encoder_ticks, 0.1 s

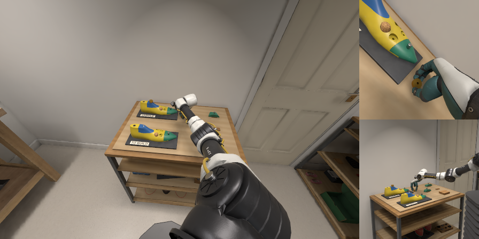R joints 36 49 44 31 -53 15, 459 -733 829, 0 1 -100, 71 -71 0, 19, tips 14 27 124, 25 60 126, 7 62 125, -10 43 56, -22 42 51. Torso joints 324. Base. Head -56 38. Camera 65 -78 1435, 41 -65 -64, -82 -57 4
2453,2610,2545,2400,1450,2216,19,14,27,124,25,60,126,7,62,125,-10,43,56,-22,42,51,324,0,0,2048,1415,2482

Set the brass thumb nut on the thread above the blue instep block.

2419,2634,2620,2435,1411,2219,4,19,54,114,21,45,120,6,50,120,-10,43,56,-22,42,51,324,0,0,2048,1416,2482
